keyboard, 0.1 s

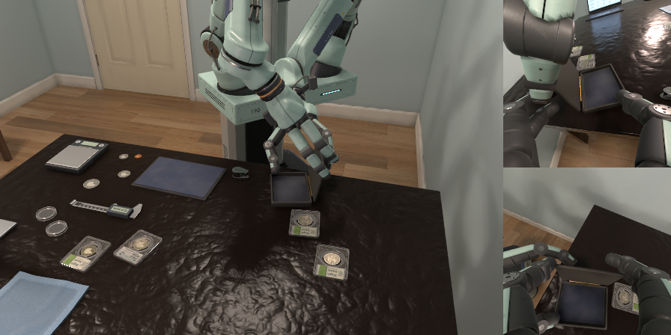R 150 482 797, 61 79 -2, 6 -7 -100, 101, tips 0 -65 176, 15 41 177, -15 76 176. L 112 548 850, 3 49 -87, -97 21 8, 101, tips 0 62 177, 15 -61 178, -15 -62 178. Camera 590, -1 55 83, 100 1 0

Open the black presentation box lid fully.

R> d1 thumb 0 -1 0 index 0 1 0 L> z5
